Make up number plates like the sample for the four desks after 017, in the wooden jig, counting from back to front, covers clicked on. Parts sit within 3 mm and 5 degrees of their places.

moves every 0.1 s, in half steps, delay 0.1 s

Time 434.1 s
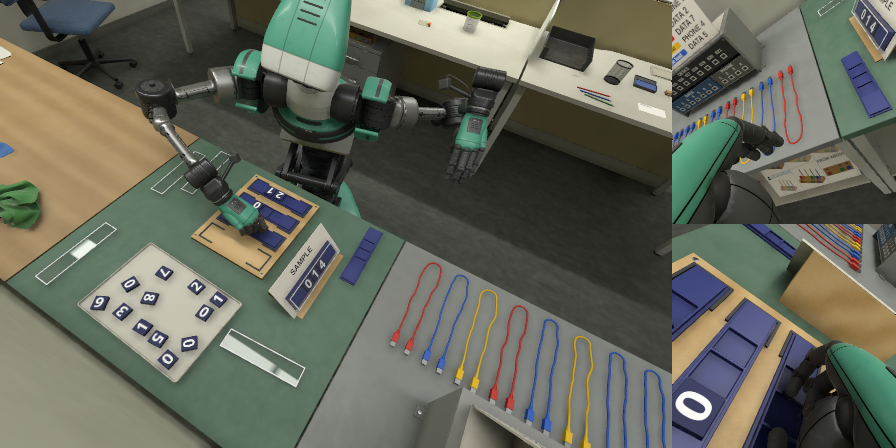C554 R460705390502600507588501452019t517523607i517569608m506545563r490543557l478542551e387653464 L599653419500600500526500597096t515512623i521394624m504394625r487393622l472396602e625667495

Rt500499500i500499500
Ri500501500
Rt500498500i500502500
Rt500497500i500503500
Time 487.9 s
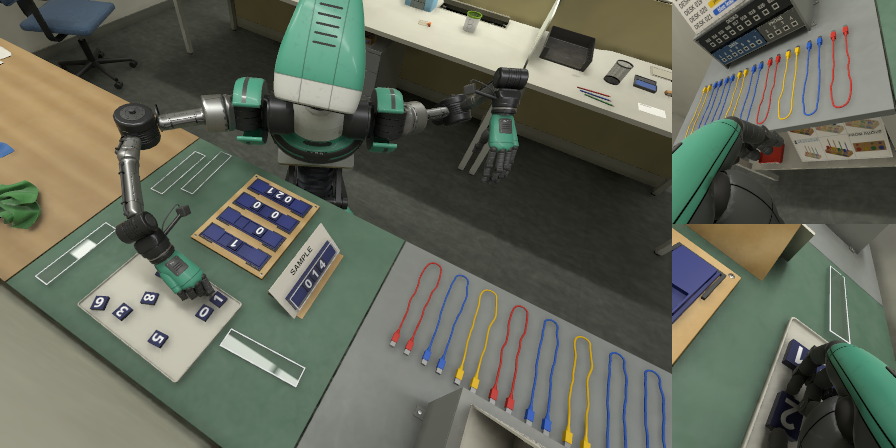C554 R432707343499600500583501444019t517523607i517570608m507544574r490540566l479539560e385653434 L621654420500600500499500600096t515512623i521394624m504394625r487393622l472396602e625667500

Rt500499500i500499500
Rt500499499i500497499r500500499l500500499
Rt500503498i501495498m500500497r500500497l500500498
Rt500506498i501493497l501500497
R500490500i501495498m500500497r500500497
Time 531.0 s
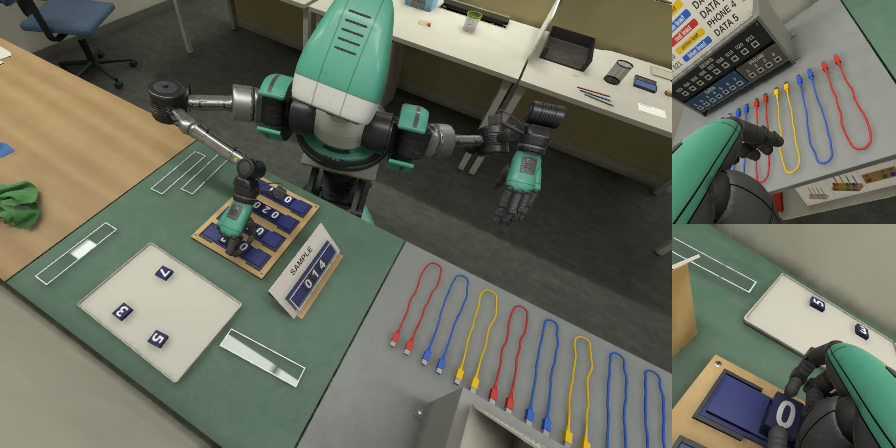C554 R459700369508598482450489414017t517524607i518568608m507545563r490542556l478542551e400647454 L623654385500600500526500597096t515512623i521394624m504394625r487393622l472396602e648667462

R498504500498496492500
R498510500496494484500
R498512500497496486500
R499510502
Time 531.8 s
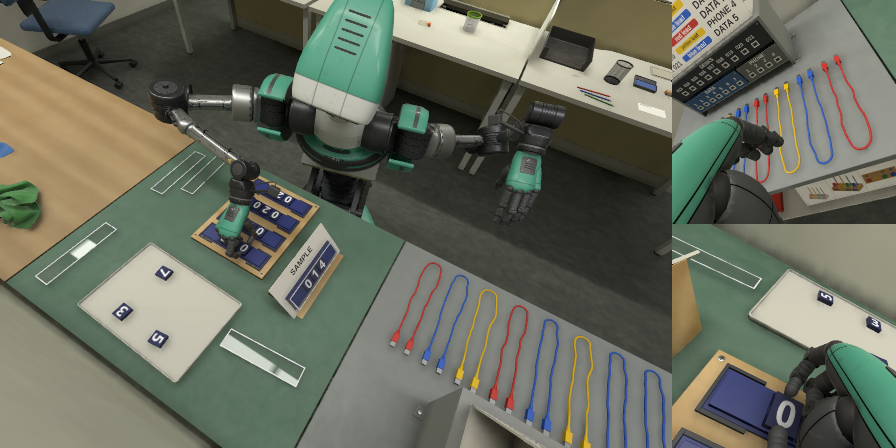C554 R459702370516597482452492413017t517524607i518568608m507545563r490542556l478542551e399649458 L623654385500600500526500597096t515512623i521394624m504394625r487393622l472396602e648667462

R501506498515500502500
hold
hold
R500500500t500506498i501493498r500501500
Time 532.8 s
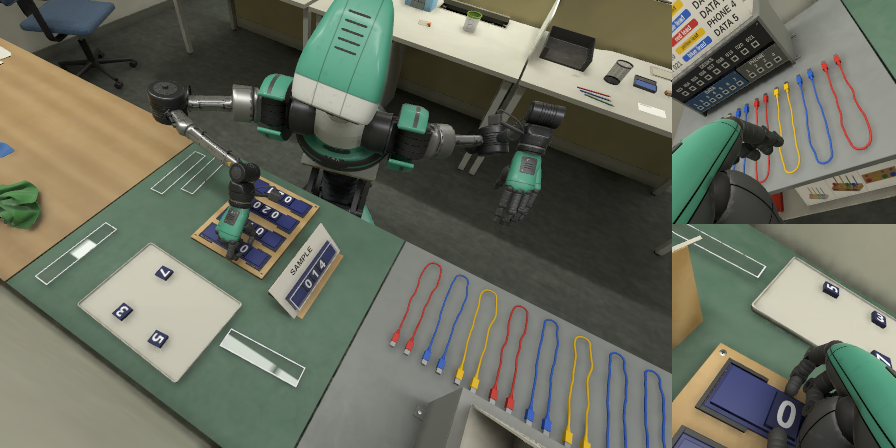C554 R459703370515598490452498412020t517522607i518570608m507545563r490542556l478542551e400648455 L623654385500600500526500597096t515512623i521394624m504394625r487393622l472396602e648667462

Rt499499500m500499506r500498503l500500503
Rm500498507r500499506l501498505
Rm500499507l500499503
R500496500i500500499m500500505r500500503l501498504
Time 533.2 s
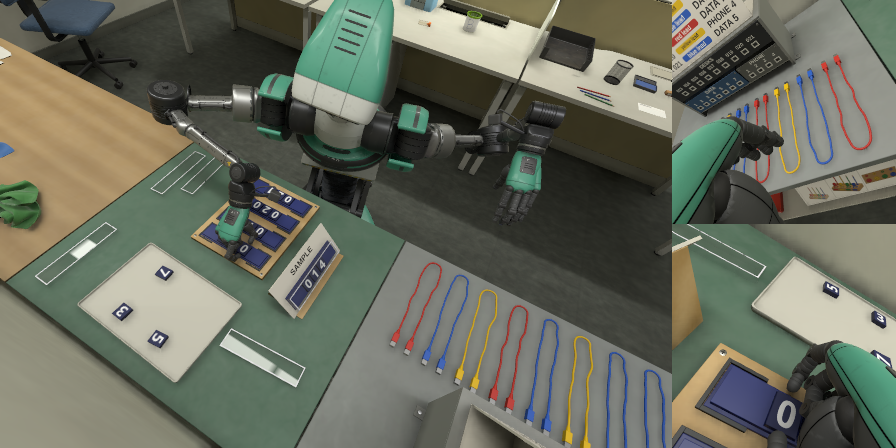C554 R459703370515598490452498412023t516520607i517574608m507543569r490540561l478540555e400648455 L623654385500600500526500597096t515512623i521394624m504394625r487393622l472396602e648667462

R500480500r500500502
R500462502r500500502l501499503e500482506
R500450502m500500501r500500502
R500450502r500500502l500500502
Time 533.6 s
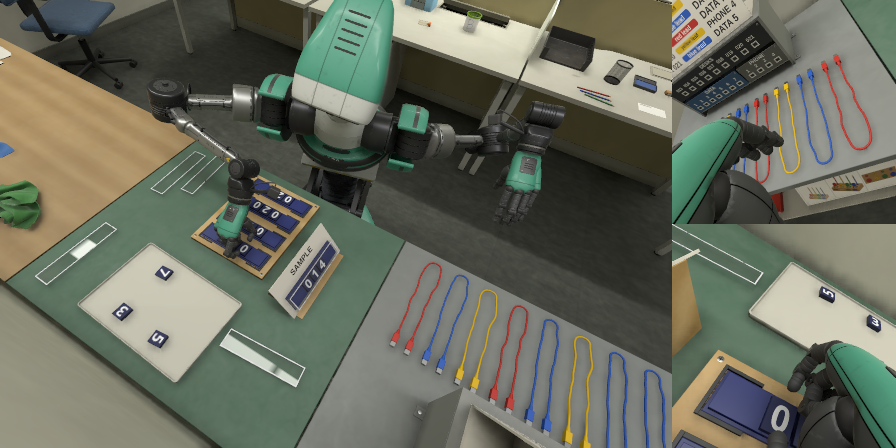C554 R458699370515598490452498413023t516520607i517574607m507543573r490540564l479539558e400647455 L623654385500600500526500597096t515512623i521394624m504394625r487393622l472396602e648667462

R500468500r500500502
hold
hold
R500498500
hold
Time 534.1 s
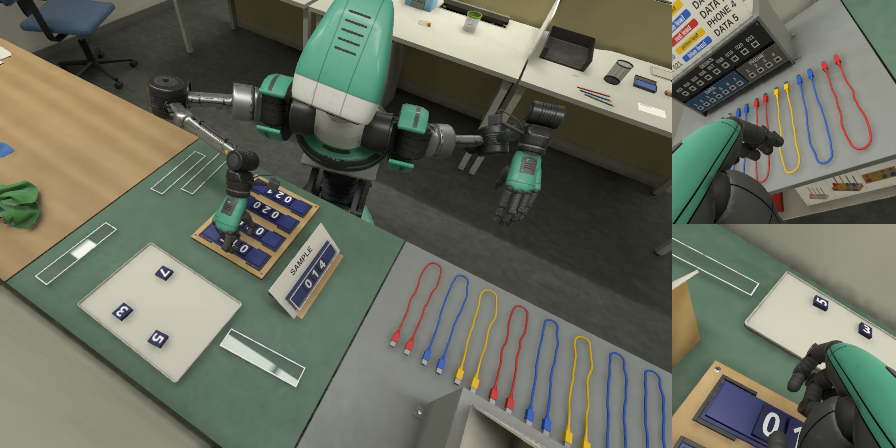C554 R458693370515598490452498413023t516520607i517574607m507543574r490540566l479539560e400644456 L623654385500600500526500597096t515512623i521394624m504394625r487393622l472396602e648667462

Ri499501502m499500501
Rt501495508i500507511m499501512
Rt501485516i501519517m498515535
Rt499474515i503527513m499537546
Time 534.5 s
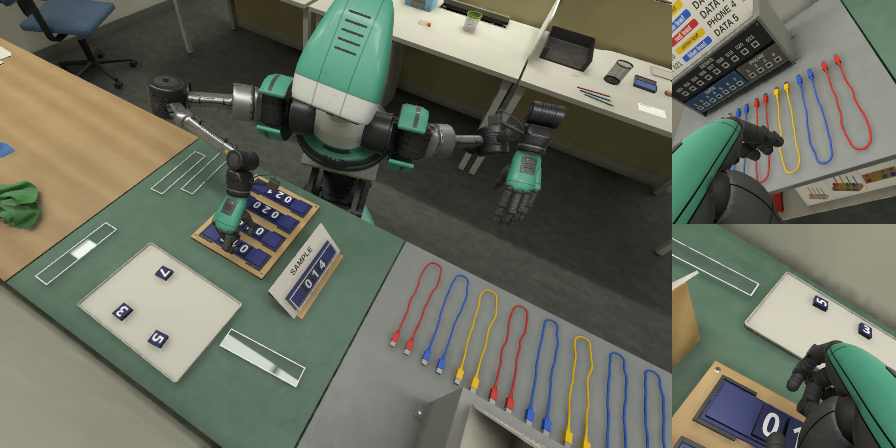C554 R459693370515598490452498413029t517517612i516579615m506543582r490540566l479539560e400644456 L623654385500600500526500597096t515512623i521394624m504394625r487393622l472396602e648667462

Rt500475508i506522505m501557537
Rt500483501i506511500m502543517
Rt499492499i504504500m502527502
Ri502501500m500512499
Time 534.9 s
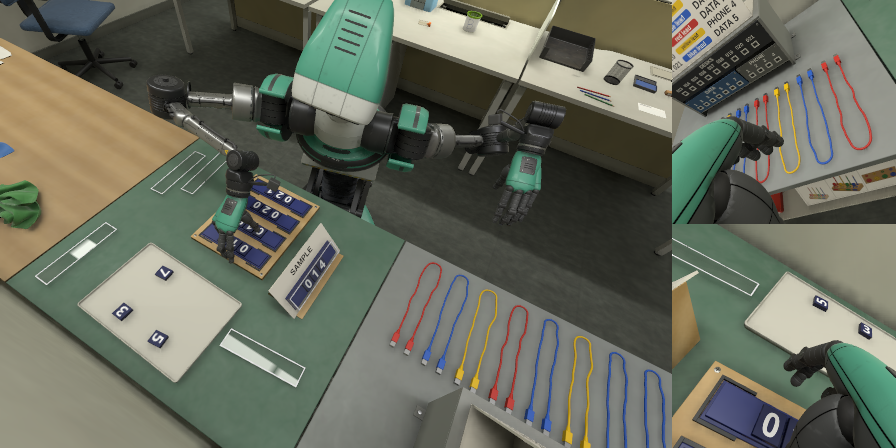C554 R459693370515598490452498413096t517490624i522605624m506597626r490540566l479539560e400644456 L623654385500600500526500597096t515512623i521394624m504394625r487393622l472396602e648667462

hold
Rm500503500
hold
R502498493t500508502i500496501m500497500
R508492473t500514502i500491501m500491500
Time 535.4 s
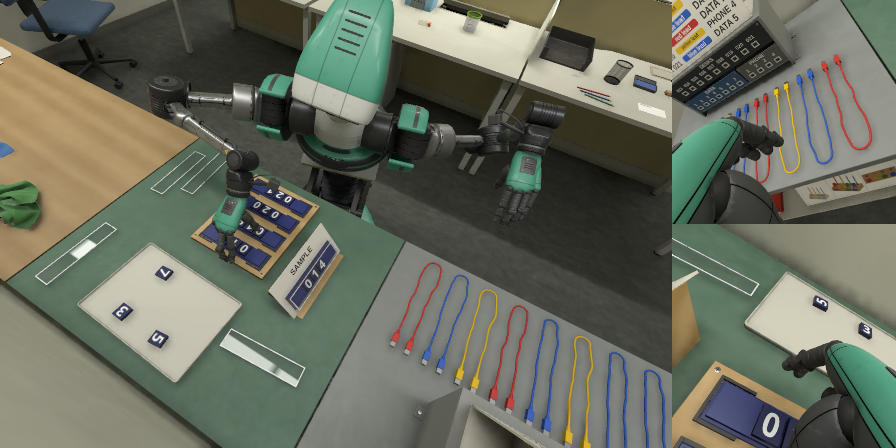C554 R459693370515598490452498413096t515488623i523604625m506606625r490540566l479539560e400644456 L623654385500600500526500597096t515512623i521394624m504394625r487393622l472396602e648667462

R516486447503498503500t500516501i500489500m500488500
R527480417503496505500t500511500m500488500
R534476397504496507500t500509499i500492499m500488500e554464404
R535470384504498509500i500489500m500488500e566466399
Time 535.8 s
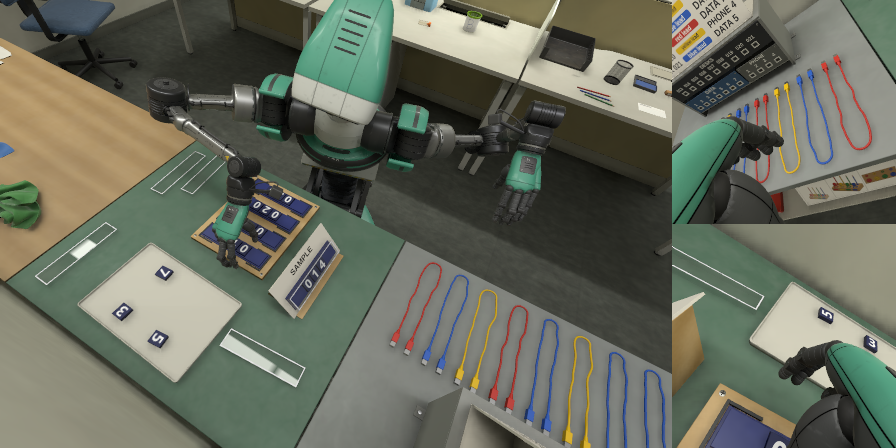C554 R461691361513599492453499412074t515504625i523592626m506594625r490540566l479539560e404641446 L622653385500600500526500597096t515512623i521394624m504394625r487393622l472396602e648667462

R535458382502498510500t500506500i500490500m500490500e575466405
R534448387502498508500t500505500i500495500m500495500
R534440388502496508500t500503500i501500500m500499500
R535460384502496508500t500507500i500498500m500498500r500500499l500500499
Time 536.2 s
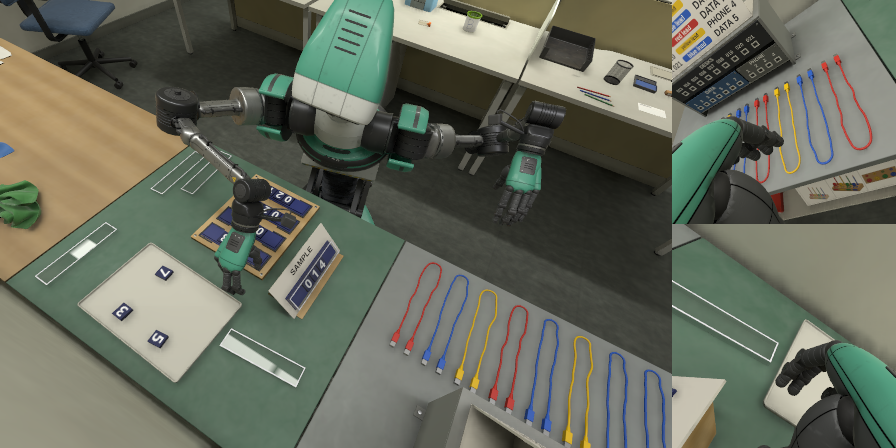C554 R468683338507600495454499411055t515511624i523582625m506582625r490540566l479539560e418635427 L623653385500600500526500597096t515512623i521394624m504394625r487393622l472396602e648667462

R536490380502496510500t499500500i500499500m500499500r500499500
R532538387502498510500t500505500i500496500m500496500r500500499e607526426
R528568398502498508500t500498500i500499500m500499500r500500501l501500500e604542437
R520582417501498506500e593552450
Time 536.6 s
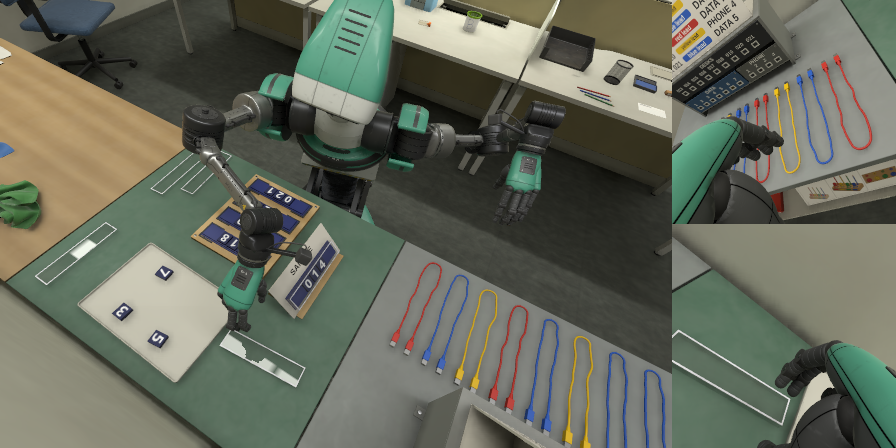C554 R474680315501600499457499410050t515515624i524580625m506580625r490540566l478539559e439636411 L623654385500600500526500597096t515512623i521394624m504394625r487393622l472396602e648667462

R517578436499500504500i500501500m500501500
R510560456499500504500m500501500
R506542474
R501520487
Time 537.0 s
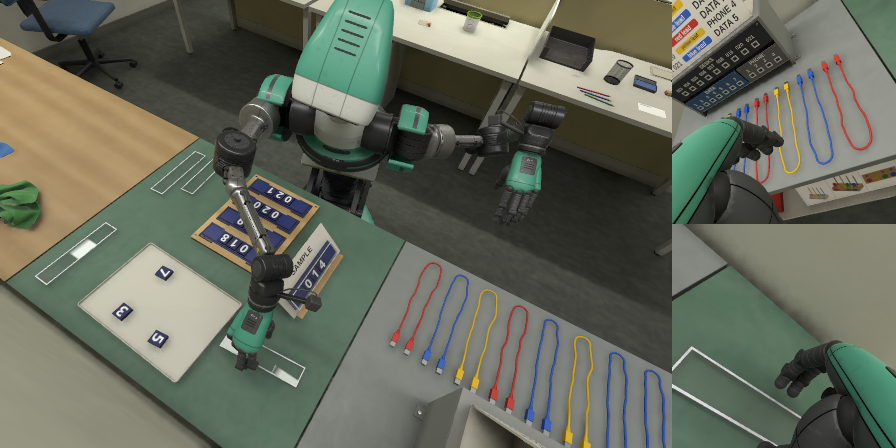C554 R478695301498600501458500409051t515514624i524580625m506580625r490540566l479539559e456647403 L623654385500600500526500597096t515512623i521394624m504394625r487393622l472396602e648667461

hold
hold
R498502500
R500514500
